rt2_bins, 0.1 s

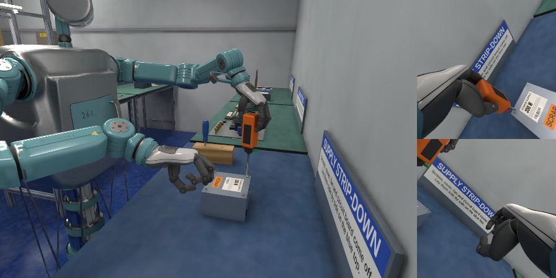R 562 -205 198, 50 4 -86, 86 7 50, 9, tips 17 30 106, 18 64 108, 6 43 74. L 639 84 276, -1 0 -100, -93 37 1, 35, tips 15 -20 124, 20 -69 125, 3 -70 125. Base. Camera 713 -690 500, -25 91 -33, 96 27 2

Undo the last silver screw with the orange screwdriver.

0 128 128 128 128 128 128 231 128 128 128 128 128 128 128 128 128 129 132 127 128 128 128 202 128 128 128 128 128 128 128 128 128 128 128 128
